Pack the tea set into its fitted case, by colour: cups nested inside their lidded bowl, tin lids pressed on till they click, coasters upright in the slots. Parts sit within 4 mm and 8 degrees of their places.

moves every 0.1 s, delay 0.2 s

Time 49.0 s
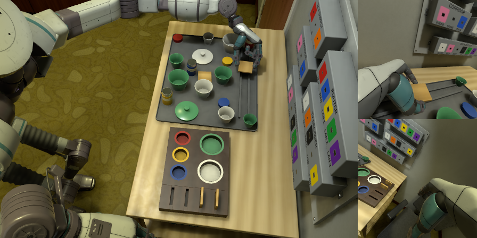C557 R468688288500600500599500487119t521486652i530630654m506630655e345658233 L575750481487574434403503522034t521480653i521406655m509445579e445717542

L480487452507512492500
L479491450506513493500
L479495450506513493500e507498494
L479497450507512492500e509497493
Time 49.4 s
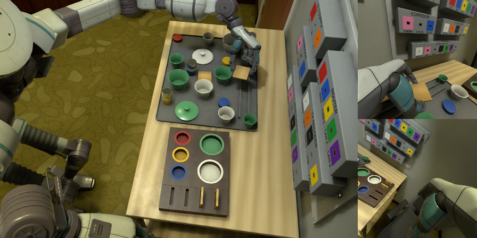C557 R468688287500600500599500487119t521486652i530630654m506630655e345659233 L566741463485582445409511540034t521480653i521406655m509445579e446714543

L478498450507512492500e509500492
L478500450507513493500e512500489
L479500450507513493500e514499487
L479499450506512493500e516498485
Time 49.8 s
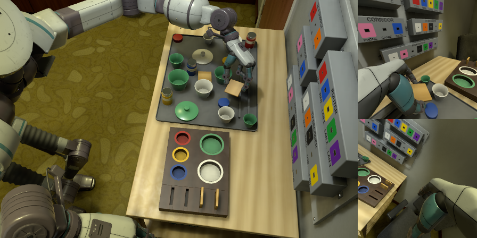C557 R468688287500600500599501487119t521486652i530630654m506630655e345658233 L557740441486589457420516558034t521480653i521406655m509445579e449713540

L478500450506512493500
L478498451507512492500
L478500450507512492500
L478500450507512493500e520497477
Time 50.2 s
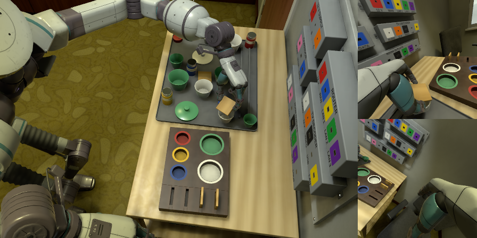C557 R468688287500600500599500487119t521486652i530630654m506630655e345658233 L547740420490594468434517573034t522480653i521406655m509445579e456713534

L478500450507512493500e521495475
L478499450507512492500e521496473
L477499450506513492500e522496469
L477500451507513493500e522495467
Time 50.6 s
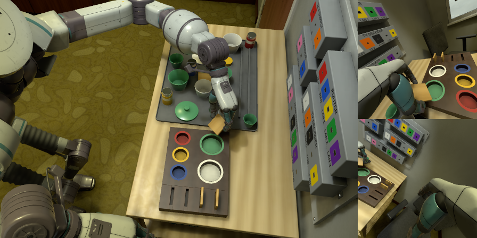C557 R468688288500600500599500487119t521486652i530630654m506630655e345658233 L539740401495598479448515584034t522480653i521406655m509445579e464712523

L478500451507512493500e522494465
L478501450507512492500e521494463
L477500450506512492500e520493460
L477500450506512493500e519493458
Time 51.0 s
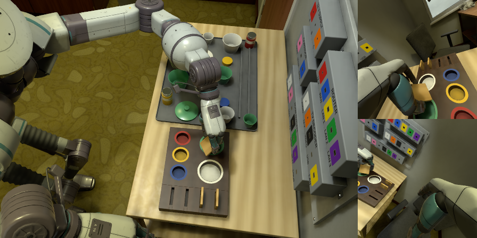C557 R468688288500600500599501487119t521486652i530630654m506630655e345658234 L529740380504599490467511594034t522480653i521406655m509445579e474710509

L477501451507512492500e518492456
L477502451507512492500e517490453
L478503453507512493500e514491454
L480505457506511493500e511493457
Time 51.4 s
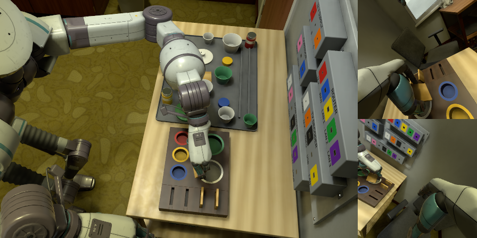C557 R468688288499600500599501487119t521486652i530630654m506630655e345658233 L519741356516599500488502599034t522480653i521406655m509445579e482706490

L485508468504508495500
L491511482502505497500
L497511493
hold
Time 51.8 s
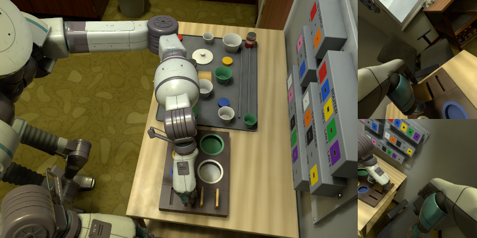C557 R468688287499600500599501487119t521486652i530630654m506630655e345658233 L511742339526597505503494600034t522480653i521406655m509445579e487703472

hold
hold
hold
hold
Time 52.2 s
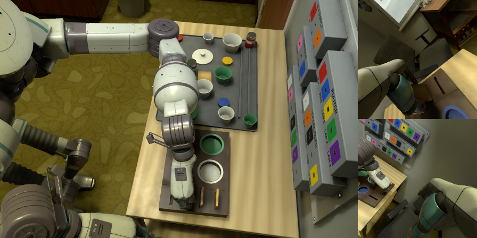C557 R468688288500600500599500487119t521486652i530630654m506630655e345659233 L510746336527596505506493600034t522480653i521406655m509445579e487705470

L500502500
L500504500501501501500
L500504500
L502503499
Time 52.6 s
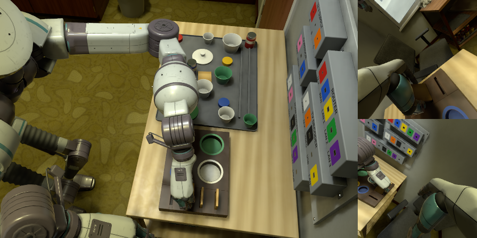C557 R468688287500600500599500487119t521486652i530630654m506630655e345659233 L510746336527596505506493600034t522480653i521406655m509445579e487705470

L503503499500500499500
L503503500
L502503500500500497500
L501502499500500495500
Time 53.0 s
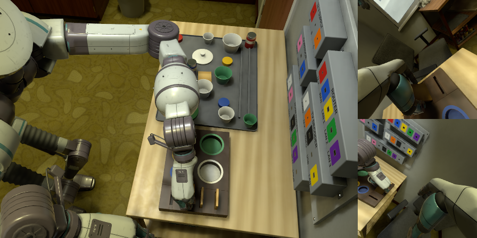C557 R468688287500600500599500487119t521486652i530630654m506630655e345659233 L510747336527596506507492599034t522480653i521406655m509445579e487705469

L498501498499501492500
L496501498498502489500
L494502500497502487500e498501511
L493503502496503487500e497503513
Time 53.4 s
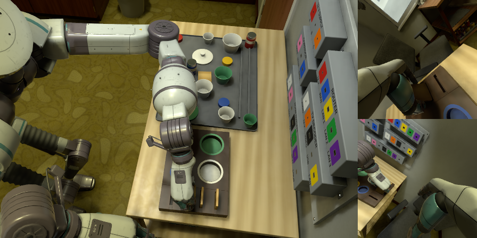C557 R468688287500600500599500487119t521486652i530630654m506630655e345659233 L511748335532594506506492599034t522480653i521406655m509445579e487706470

L493504503495504487500
L493505504495503488500
L493504503496502489500
L494504502497502490500
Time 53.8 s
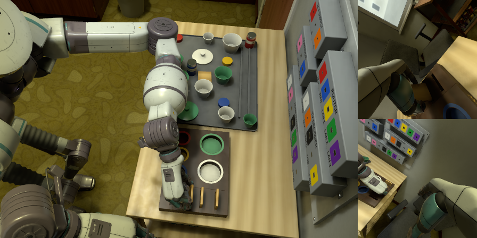C557 R468688288500600501599500487119t521486652i530630654m506630655e345659233 L509749336552585498510496599034t521480653i521406655m509445579e486707475

L494505502498501491500
L495505501499500493500
L497504500500500496500
hold
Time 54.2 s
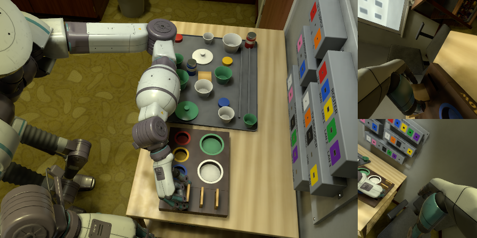C557 R468688287500600501599500487119t521486652i530630654m506630655e345659233 L507750336563577493512499599034t522480653i521406655m509445579e484713479

hold
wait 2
L500499500
hold
hold
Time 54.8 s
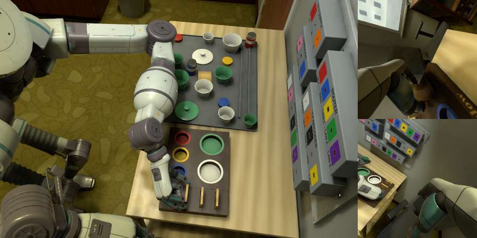C557 R468688287500600500599500487119t521486652i530630654m506630655e345658233 L506751337567574492512499599034t522480653i521406655m509445579e484714479

hold
L498503500499500498500
L497506500499500497500
L498506501500500498500
L499504500
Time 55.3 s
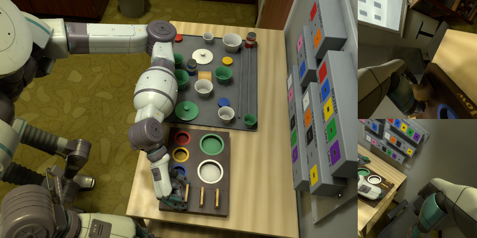C557 R468688287500600500599500487119t521486652i530630654m506630655e345658233 L506751336567574492512499599034t522480653i521406655m509445579e484715479

L500503500
hold
hold
hold
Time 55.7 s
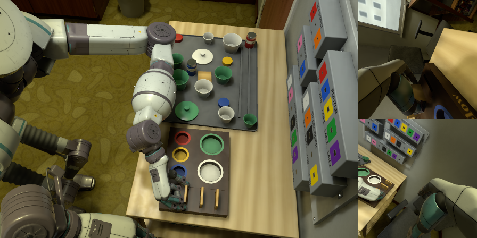C557 R468688287500600500599500487119t521486652i530630654m506630655e345658233 L506753337569572492512499599034t522480653i521406655m509445579e483717479

Lt501490499i501509499
Lt500501500i500501500
Li500499500
Lt500501500
Li500499500
Lt500501500
Lt500505500i500495500m500500501
Lt500507500i500492500m500501507
Lt500505500i500494500m500502509
Lt500501500i500498500m500501509
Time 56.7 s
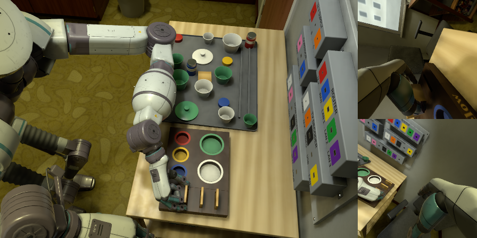C557 R468688287500600500599500487119t521486652i530630654m506630655e345658233 L506753337569572492512499599039t522483653i521402655m509445579e483717479

L500497500m500499507
L500491500m500499505e502492500
L499484500e503487500
L499477500e504484499
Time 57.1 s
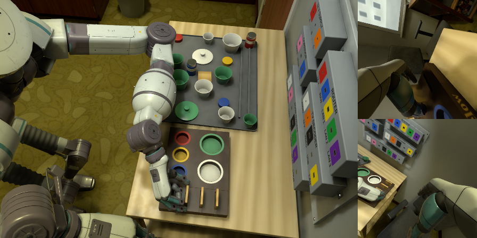C557 R468688287500600500599500487119t521486652i530630654m506630655e345658233 L506753337569572492512499599045t522487653i521397655m509446589e483716479

L500477500e503485499
L500482500e502488499
L500488500e501493500
Le501497500
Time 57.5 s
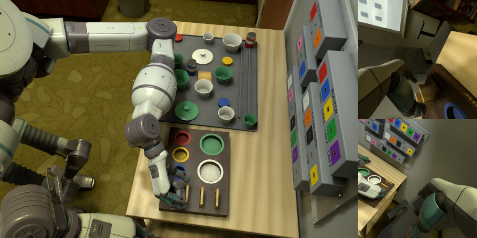C557 R468688287500600500599500487119t521486652i530630654m506630655e345659233 L506744337569572492512499599045t521487653i521397655m509446592e485710479

hold
hold
hold
hold
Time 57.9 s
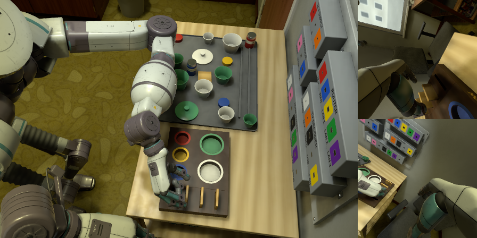C557 R468688288500600500599500487119t521486652i530630654m506630655e345659233 L505742337569572492512499599045t521487653i521397655m509446592e485708479

Lt500502500i501497500m499500504
Lt500510501i504488501m499496524
Lt500519500i507481500m498471550
Lt500523499i509478499m500441556
Lt500518498i508485498m501430537
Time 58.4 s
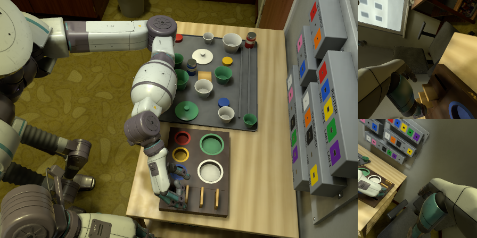C557 R468688287500600500599500487119t521486652i530630654m506630655e345659233 L506741337569572492512499599055t521493654i523390656m508446607e485708479

Li506492498m503456513
Lm502475500
hold
L501500501t500499501i501499500m500501500
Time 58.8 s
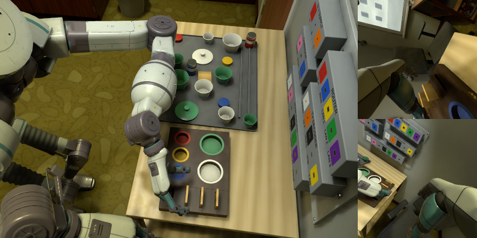C557 R468688287500600500599500487119t521486652i530630654m506630655e345659233 L506741337569572492512499599117t521513652i533374655m509378655e485708479

L503499507500499500500t500495501i501501499
L505499515499498502500t500493501
L509499528498496503500t500495501i500502499
L513499539498494504500t500497501i500499500
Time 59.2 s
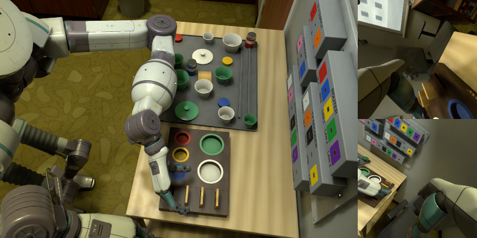C557 R468688287500600501599500487119t521486652i530630654m506630655e345659233 L506741338569572492512499599117t521513652i534375655m509375655e485708480

L515500546498492506500t500493502i500502501m500504500e486498542
L516500549498492506500t500499500i500501500m500501500e483497545
L516499550498492506500t500499500i500503500m500501500e481496544
L516500550498492506500t500493501i500506501m500504500e480496543
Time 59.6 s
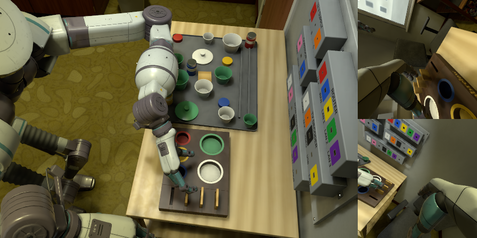C557 R468688288500600501599500487119t521486652i530630654m506630655e345659233 L512741356564577496501504600106t521504654i534377655m509379655e480709495

L517499550498492506500t500502499i500499500m500498500e478497542
L517500550498492506500m500498500e477496539
L517500550498492506500e476494537
L517500550498492506500e475494536
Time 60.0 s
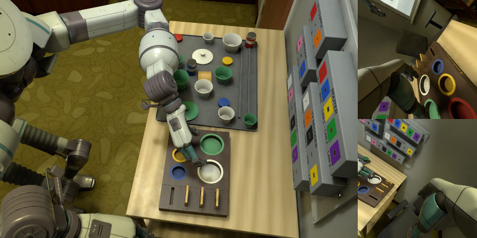C557 R468688287500600501599500487119t521486652i530630654m506630655e345659233 L519741379557582500489507599102t521502654i534380655m509380655e471707514

L517499550497491506500e474494534
L517499550497491506500
L517500550498492506500
L517500550498492506500
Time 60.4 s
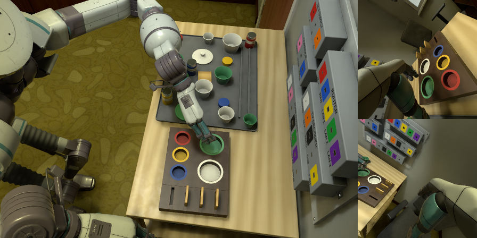C557 R468688287500600501599500487119t521486652i530630654m506630655e345659233 L525741398550586503478509597108t521507653i534378655m509378655e460705530

L517500550498492506500e476492524
L517500550498492506500e476491523
L517500551498492506500e477493520
L517499551498492506500
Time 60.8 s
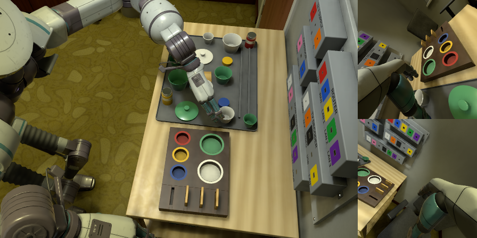C557 R468688287500600501599500487119t521486652i530630654m506630655e345659233 L533741423540591506464510593108t521507653i534378655m509378655e449703542

L517499550498492506500
L517500550498492506500
L517500550498492506500
L517500551498492506500e486494510
